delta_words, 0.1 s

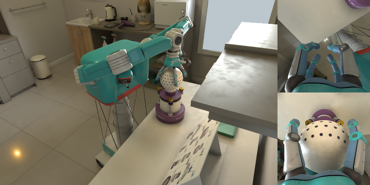R 145 522 926, -1 100 1, -99 -1 -15, 126, tips 0 -78 120, 78 0 120, 0 79 120, -78 0 120. L 206 582 1185, 0 100 -1, -35 -1 -94, 31, tips 0 22 123, 23 0 123, 0 -22 123, -22 0 123. Base. Camera 783, -3 55 84, 100 6 0

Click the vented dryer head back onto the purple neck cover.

R up 25 away 1t500499500i500500500m500499500r500500500 L right 0 open 1t500500500i500500500m500501500r499500500 B500500500
